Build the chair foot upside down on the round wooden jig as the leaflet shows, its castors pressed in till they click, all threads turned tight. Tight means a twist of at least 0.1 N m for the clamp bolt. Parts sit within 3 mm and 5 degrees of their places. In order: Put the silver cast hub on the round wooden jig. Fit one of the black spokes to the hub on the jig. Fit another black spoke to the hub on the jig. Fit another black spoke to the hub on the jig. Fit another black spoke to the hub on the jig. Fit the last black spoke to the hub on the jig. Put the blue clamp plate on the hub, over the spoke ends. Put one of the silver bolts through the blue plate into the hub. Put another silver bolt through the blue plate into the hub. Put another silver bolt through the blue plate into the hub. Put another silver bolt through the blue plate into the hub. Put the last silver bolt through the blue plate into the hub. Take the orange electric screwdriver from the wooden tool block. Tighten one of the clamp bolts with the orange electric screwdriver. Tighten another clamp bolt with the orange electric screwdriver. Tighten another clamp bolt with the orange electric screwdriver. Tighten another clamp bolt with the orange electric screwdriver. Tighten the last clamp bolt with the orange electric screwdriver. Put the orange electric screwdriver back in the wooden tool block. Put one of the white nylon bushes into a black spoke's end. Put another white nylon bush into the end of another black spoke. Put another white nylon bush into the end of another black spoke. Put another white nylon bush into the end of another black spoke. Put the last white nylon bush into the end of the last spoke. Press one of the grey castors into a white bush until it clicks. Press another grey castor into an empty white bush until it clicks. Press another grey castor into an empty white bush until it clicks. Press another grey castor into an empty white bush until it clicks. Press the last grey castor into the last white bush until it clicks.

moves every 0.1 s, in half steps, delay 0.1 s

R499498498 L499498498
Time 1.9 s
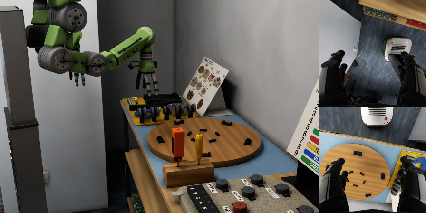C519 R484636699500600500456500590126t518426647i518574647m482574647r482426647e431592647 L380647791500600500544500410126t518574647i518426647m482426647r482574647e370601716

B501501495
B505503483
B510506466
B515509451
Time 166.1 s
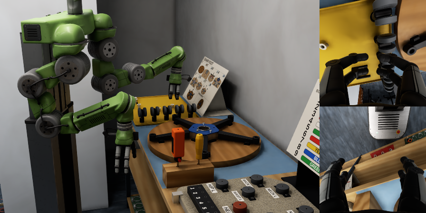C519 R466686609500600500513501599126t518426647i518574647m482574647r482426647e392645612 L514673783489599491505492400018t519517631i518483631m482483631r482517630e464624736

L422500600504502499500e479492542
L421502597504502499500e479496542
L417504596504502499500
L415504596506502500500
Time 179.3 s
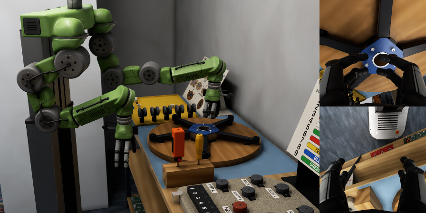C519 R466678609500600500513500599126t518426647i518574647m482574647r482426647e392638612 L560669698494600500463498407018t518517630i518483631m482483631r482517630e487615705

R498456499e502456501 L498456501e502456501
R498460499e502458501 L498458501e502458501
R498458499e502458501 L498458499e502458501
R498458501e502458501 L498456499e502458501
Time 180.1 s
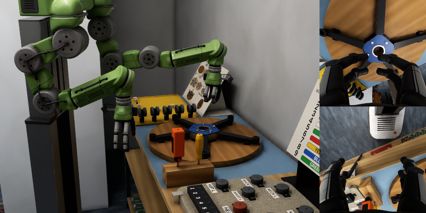C519 R466659609500600500513500599126t518426647i518574647m482574647r482426647e393619612 L560650698494600500463498407018t518517630i518483631m482483631r482517630e487596705

R498456501e502458501 L498456499e502456501
R498458499e502458501 L498458499e502458501
R498462499e500458500 L498460501e502460501
R498470499e500462500 L498468501e502464501
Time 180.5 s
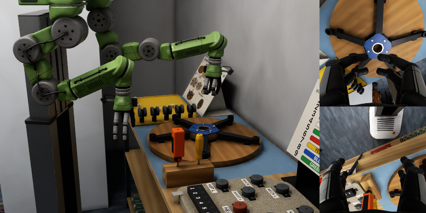C519 R466650609500600500513500599126t518426647i518574647m482574647r482426647e393610612 L560640698494600500463498407018t518517630i518483631m482483631r482517630e487587705

R498480501e500476500 L498480499e502476501
Re498488499
hold
hold
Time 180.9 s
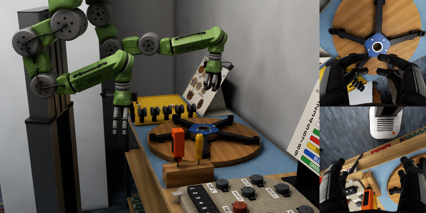C519 R466646609500600499513501599126t518426647i518574647m482574647r482426647e392604612 L560636698494600500463498407018t518517630i518483631m482483631r482517630e487582705

hold
hold
L490498522
L480498546500498500500
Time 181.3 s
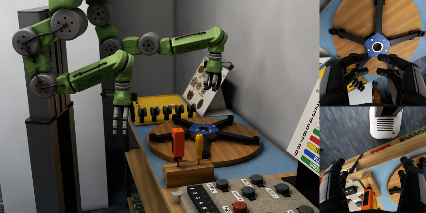C519 R466646609500600500513500599126t518426647i518574647m482574647r482426647e392604612 L560636699494600500463498407018t518517630i518483631m482483631r482517630e487582705

L470498569500494500500
L463498585499494502500
L453498601499494502500e467514539
L446498612500492500500e463516540
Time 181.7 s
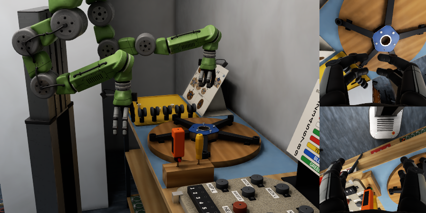C519 R466646609500600500513500599126t518426647i518574647m482574647r482426647e392604612 L554636715494600500466498406018t518517630i518483631m482483631r482517630e482583710

L439500616502492501500e458514541
R498500499 L435498615501492502500e461510537
L431498614501492502500e464510536
L429498612501492502500e464508534
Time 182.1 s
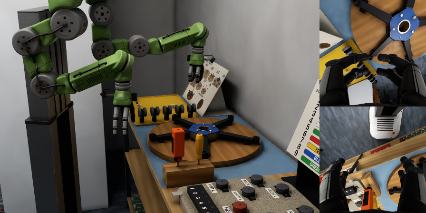C519 R466646609500600500513500599126t518426647i518574647m482574647r482426647e392604612 L541636740494600499472497404018t518517630i518483631m482483631r482517630e473586719

L424500610501492502500e465508532
L420500609501492502500e465508530
L415500604503492503500e466510528
Re500500500 L414502601504494501500e468514527
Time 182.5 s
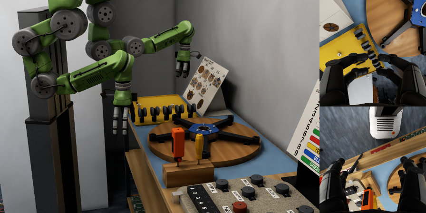C519 R466646609500600500513500599126t518426647i518574647m482574647r482426647e392605612 L523636767493600499479498402018t518517630i518483631m482483631r482517630e463589728

L410506598502494501500e468514527
Re500498500 L407510596501492502500e472516530
L406516591501492502500
L406520591504492501500
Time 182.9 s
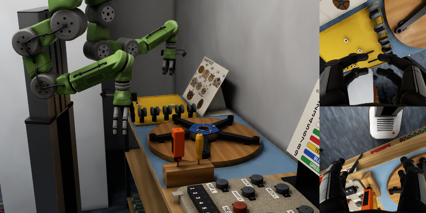C519 R466646609500600500513500599126t518426647i518574647m482574647r482426647e392605612 L507638786493600499483498401018t518517630i518483631m482483631r482517630e458591733

L403526586503492503500
L400532581501492502500
L401536579502492501500
L402544574504494501500
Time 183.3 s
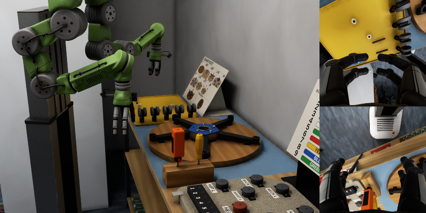C519 R466646609500600500513500599126t518426647i518574647m482574647r482426647e392604612 L484646807492600498490498401018t518517630i518483631m482483631r482517630e451597742

Re500498500 L401552569504494501500e473538530
L403560563504494501500
L407572556504494501500
L412582551504494501500
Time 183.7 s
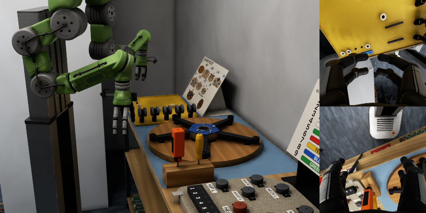C519 R466646609500600500513500599126t518426647i518574647m482574647r482426647e392604612 L465657820492600499494498400018t518517630i518483631m482483631r482517630e446602747

L422592544504494501500
L438598533504496501500
L455596521504496501500
L472586513
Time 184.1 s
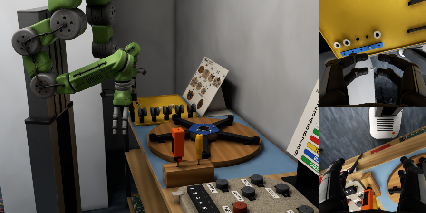C519 R466645609500600500513500599126t518426647i518574647m482574647r482426647e392604612 L449679829492600498499498400018t518517630i518483631m482483631r482517630e441608755

L486570507
L493552502
L498528499
L502508499502500501500
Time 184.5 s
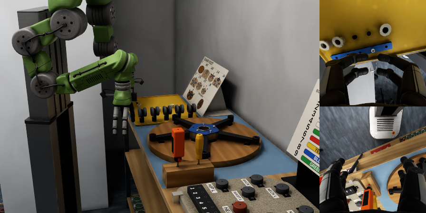C519 R466646609500600500513500599126t518426647i518574647m482574647r482426647e392604612 L447691830492600499499499400018t518517630i518483631m482483631r482517630e440610757

L502498499
hold
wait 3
L501498498
hold
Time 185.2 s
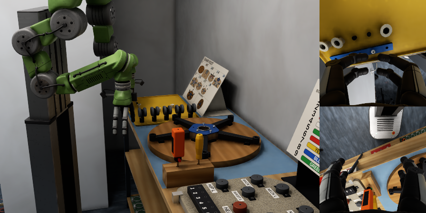C519 R466646609500600499513501599126t518426647i518574647m482574647r482426647e392604612 L447691830491600500499500400018t518517630i518483631m482483631r482517630e440610757

hold
L501510496
L501520496502500501500
L501520496
L501514498
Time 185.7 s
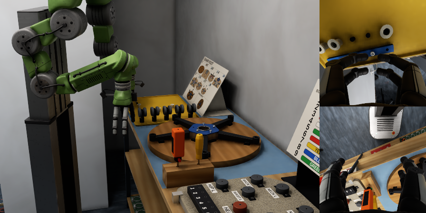C519 R466646609500600499513501599126t518426647i518574647m482574647r482426647e392604612 L447694830491600500499500400018t518517630i518483631m482483631r482517630e440610757

hold
hold
hold
hold
L501500498t500497501i500503500m500503500r500498501
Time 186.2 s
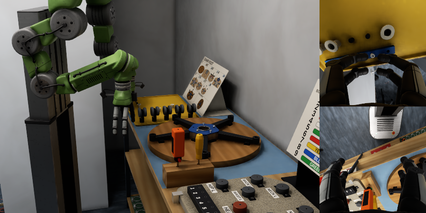C519 R466646609500600499513501599126t518426647i518574647m482574647r482426647e392604612 L447696830491600500499500400018t518517630i518483631m482483631r482517630e440611757

L500502500t500495501i500505500m500505500r500496501
Lt500495500i500505500m500505500r500495500
Lt500496500i500505500m500505500r500495500
Lt500497500i500505500m500505500r500495500
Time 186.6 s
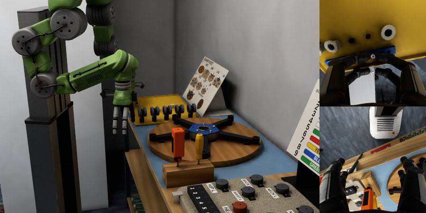C519 R466646609500600499513501599126t518426647i518574647m482574647r482426647e392604612 L447696830491600500499500400008t518512631i518488631m482487631r482513631e441611757

Lt500497500i500505500m500505500r500495500
Lt500501500i500501500m500505500r500495500
Lt500500499i500502499m500501500r500499500
Lt500497498i500505497m500503498r500497498
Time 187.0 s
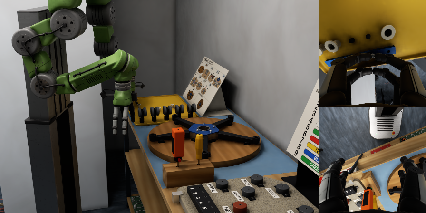C519 R466646609500600499513501599126t518426647i518574647m482574647r482426647e392604612 L447696830491600500499500400005t518511631i518490631m482493631r482507631e441611757

Lt500495497i500508496m500506496r500495496
Li500508495m500506495r500494495
Lt500494496i500509495m500506496r500494496
Lr500494497
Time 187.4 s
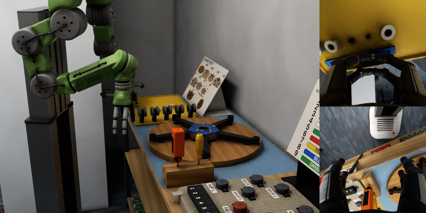C519 R466646609500600499513501599126t518426647i518574647m482574647r482426647e392604612 L447696830491600500499500400005t518511631i518490631m482494629r482506629e441611757

hold
hold
L499494498
L499486498
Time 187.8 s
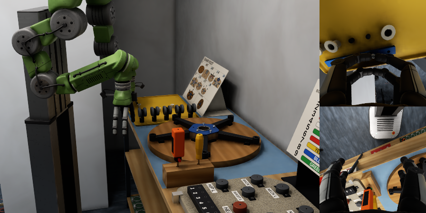C519 R466646609500600499513501599126t518426647i518574647m482574647r482426647e392604612 L447696830491600500499500400005t518511631i518490631m482494629r482506629e441611757

L501470498
L503458497
L513448491
L526444480
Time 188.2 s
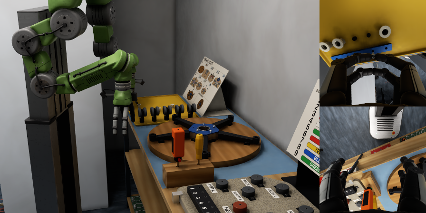C519 R466646609500600499513501599126t518426647i518574647m482574647r482426647e392604612 L448689830491600501499501400005t518511631i518490631m482494629r482506629e440610755

L548444465500502500500
L569450450500504500500
L583456435498504499500
L594464425498504499500e523504452
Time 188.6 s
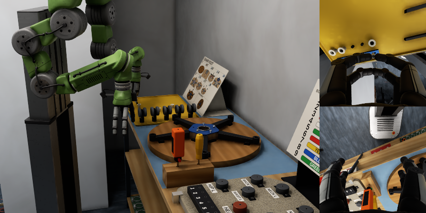C519 R466646609500600499513501599126t518426647i518574647m482574647r482426647e392604612 L459678821491600502497502400005t519511631i518490631m482494629r482506629e443610748

L596470418498504499500e521506452
L595476413498506499500e518504453
L594480411
L591482406498504499500
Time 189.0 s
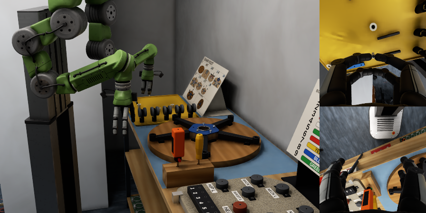C519 R466646609500600499513501599126t518426647i518574647m482574647r482426647e392604612 L479672804491600502493502400005t519511631i518490631m482494629r482506629e447611736

L588484401496506499500
L584486400
L581490397498504499500
L577494394498504499500
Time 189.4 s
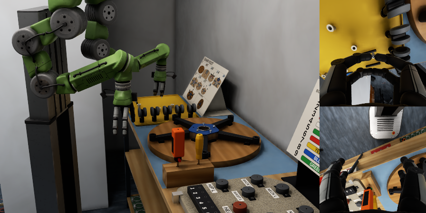C519 R466646609500600499513501599126t518426647i518574647m482574647r482426647e392604612 L497668783491600502490501400005t519511631i518490631m482494629r482506629e449610727

L572496389498506499500
L569496388498506499500
L567498387498504499500
L563500384496504499500
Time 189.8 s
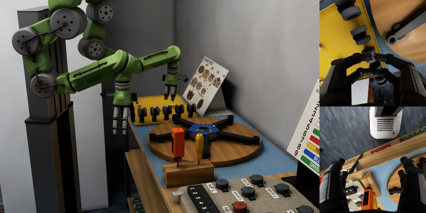C519 R466646609500600499513501599126t518426647i518574647m482574647r482426647e392604612 L512667760491600503486502401005t519511631i518490631m482494629r482506629e451609720

L560502381496506499500e518500478
L556502380
L550506379498504499500
L546508378498506499500
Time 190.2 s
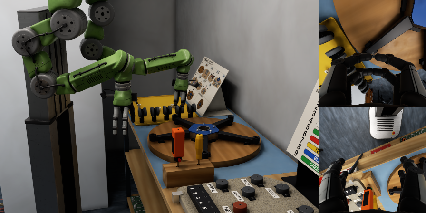C519 R466646609500600499513501599126t518426647i518574647m482574647r482426647e392604612 L525668734491600503483501401005t519511631i518490631m482494629r482506629e455608715

L540512380
L535514383499504498500
L529518398499504498500
L522522417498504499500
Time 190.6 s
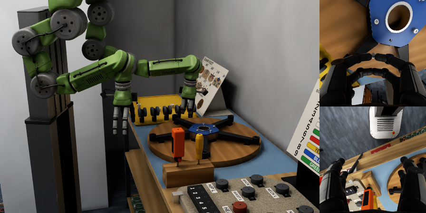C519 R466646609500600499513501599126t518426647i518574647m482574647r482426647e392604612 L533671709491600503479501402005t519511631i518490631m482494629r482506629e460606709

L512528445
L506530470
L501520488
hold
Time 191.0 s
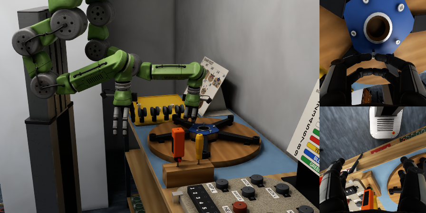C519 R466646609500600500513500599126t518426647i518574647m482574647r482426647e392604612 L535677699491600503478501402005t519511631i518490631m482494629r482506629e465607706

L496500499499500498500
hold
hold
hold
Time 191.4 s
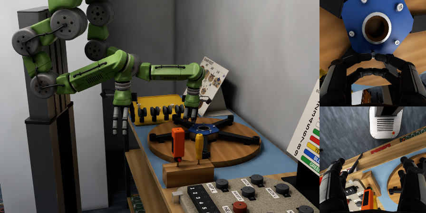C519 R466646609500600500513500599126t518426647i518574647m482574647r482426647e392604612 L535677699492600502478500402005t519511631i518490631m482494629r482506629e464607706

L499502502497500497500
L499504504495500495500
L499504504
L498506499
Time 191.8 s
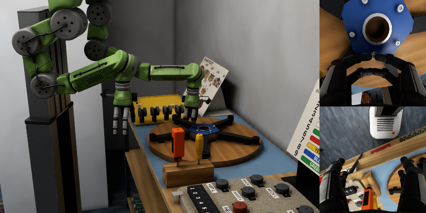C519 R466646609500600500513500599126t518426647i518574647m482574647r482426647e392604612 L535678699494600500478499402005t519511631i518490631m482494629r482506629e463608706

L498508499
L498508499
L498506501
L498506501
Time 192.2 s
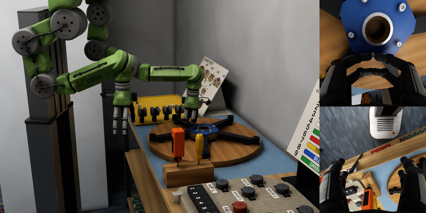C519 R466646609500600500513500599126t518426647i518574647m482574647r482426647e392604612 L535680699494600500478499402005t519511631i518490631m482494629r482506629e463608706

L498504501
hold
hold
hold
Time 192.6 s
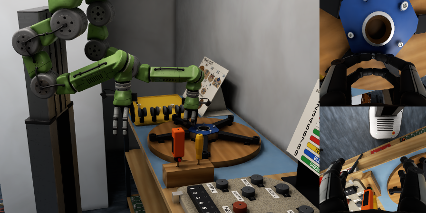C519 R466646609500600500513500599126t518426647i518574647m482574647r482426647e392604612 L535680700494600500478499402005t519511631i518490631m482494629r482506629e463609706

hold
L496500499
Le496506499
L496498501
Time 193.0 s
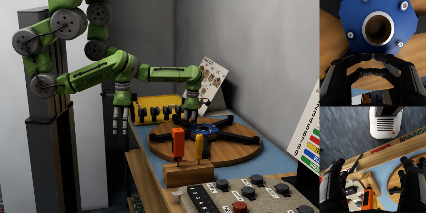C519 R466646609500600500513501599126t518426647i518574647m482574647r482426647e392604612 L535680699494600500478499402005t519511631i518490631m482494629r482506629e463609706

hold
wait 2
Lt500497499i500505497m500503499r500497499
L496496499t500501500i500501500m500501500r500499500
Li500499500m500499500r500501500
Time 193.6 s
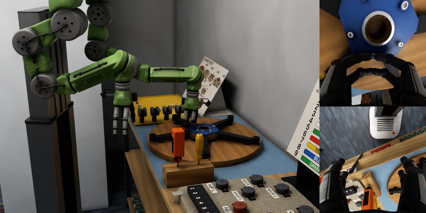C519 R466646609500600500513500599126t518426647i518574647m482574647r482426647e392604612 L535680700494600500478499402005t519511631i518490632m482494629r482506629e463609706

L498494499t500502500i500498500m500498500r500502500
L498484499t500503500i500497499m500498499r500502499
L498474499t500505500i500495500m500493500r500506500
L498480501t500505500i500494500m500492501r500508501
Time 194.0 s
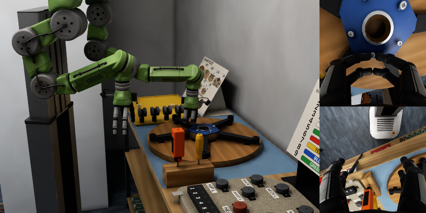C519 R466646609500600500513500599126t518426647i518574647m482574647r482426647e392604612 L535678699494600500478499402010t519513631i518488631m482492629r482509629e462609706

Lt500503500i500496500m500493501r500507501
Li500498499
L500498500m500498500
Lr500501501
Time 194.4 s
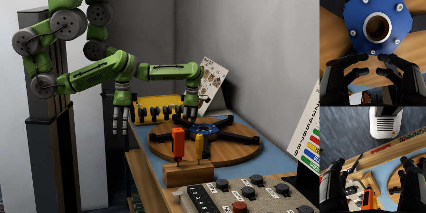C519 R466646609500600500513500599126t518426647i518574647m482574647r482426647e392604612 L535676700494600500478499402018t519517631i518483631m482484630r482516630e462608706

L498498499t500506506i500493506m500493506r500507506
Lt500522515i500476516m500476516r500524516
Lt500539516i500456517m500456517r500544517
Lt500545508i500453508m500452508r500548508
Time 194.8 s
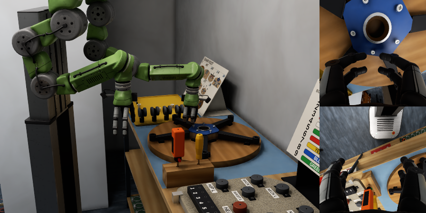C519 R466646609500600500513500599126t518426647i518574647m482574647r482426647e392604612 L535676700494600500478499402036t519526639i518474639m482475639r482525639e462608706

Lt500530501i500468500
Lt500517497i500485497m500484497r500515497
Lt500507499m500495499
hold
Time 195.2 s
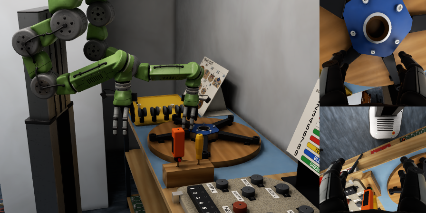C519 R466646609500600500513500599126t518426647i518574647m482574647r482426647e392604612 L535676700494600500478499402126t519572647i518427647m482427647r482572647e462608706

Lt500501500r500501500
L498496499t500494500i500503500m500503500r500497500
L499478498500504500500t500489500i500509500m500508500r500491500
L498458491500508500500t500489500i500512500m500511500r500488500
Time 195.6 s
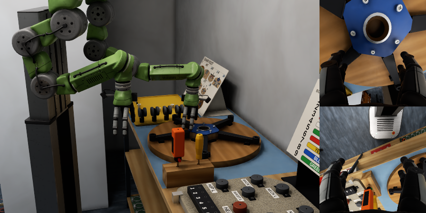C519 R466646609500600500513500599126t518426647i518574647m482574647r482426647e392604612 L535676700494600500478499402126t519572647i518427647m482427647r482573647e462608706

L499438479500516500500t500491500i500511500m500511500r500489500
L499426465499526502500t500494500i500511500m500511500r500489500
L500418444499544502500t500495500i500511500m500511500r500489500
L501418424499562502500t500495500i500511500m500511500r500489500e519470474
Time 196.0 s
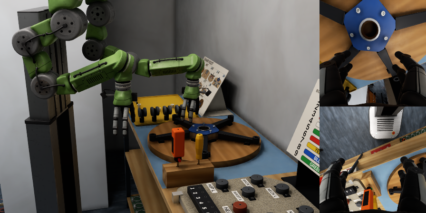C519 R466646609500600500513501599126t518426647i518574647m482574647r482426647e392604612 L535662694494600501463499407098t519558647i518444647m482443647r482556647e463602704

L500426407499572502500t500494500i500511500m500511500r500489500e523474467
L498436398497576503500t500493500i500512500m500511500r500489500e525474461
L496446396497580503500t500492500i500512500m500511500r500489500e526474457
L494456395497580503500t500491500i500505500m500504500r500496500e524476455
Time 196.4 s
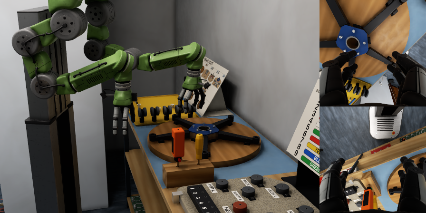C519 R466646609500600499513501599126t518426647i518574647m482574647r482426647e392604612 L535648677494600503425498434080t519552647i518456647m482455647r482544647e466598698

L490464394498578501500t500491500i500504500m500505500r500495500e521480452
L489468394496578501500t500491500m500504500e519484449
L484472395496578501500t500501499i500503499m500503499e516480448
L483476392496578501500t500493498i500514497m500515497r500486497
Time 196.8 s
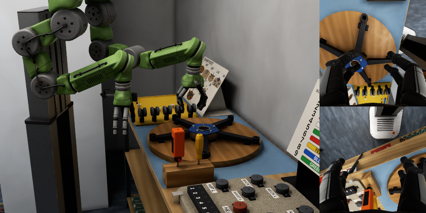C519 R466646609500600499513501599126t518426647i518574647m482574647r482426647e392605612 L533640654495600505401496487061t519540647i518463647m482462647r482537647e470594688

L481482392496578501500t500497500i500501500m500501500r500499500
L479486391496576501500t500492499i500507499m500507499r500493498
L474490392494576500500t500500501i500494501m500494501r500506501
L471492391494578500500i500495501
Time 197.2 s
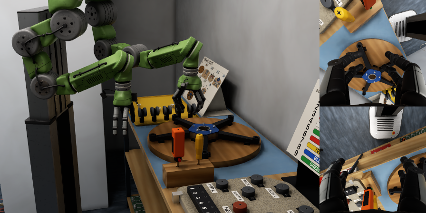C519 R466646609500600499513501599126t518426647i518574647m482574647r482426647e392605612 L529637630497600506410495544050t519535646i518469646m482469646r482531646e473590675

L468494394494576500500
L468496401494570500500
Re500498500 L470498416494562500500e501498451
L473500431494550500500
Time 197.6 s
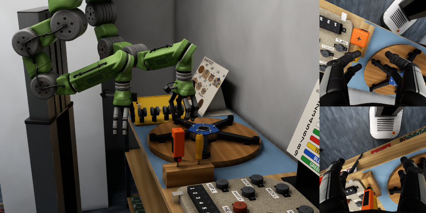C519 R466646609500600500513501599126t518426647i518574647m482574647r482426647e392605612 L523636607499600504448496585055t519536647i518465647m482465647r482535647e474587662

L481506454494534498500
L488512474496520499500
L494508490496510499500
hold
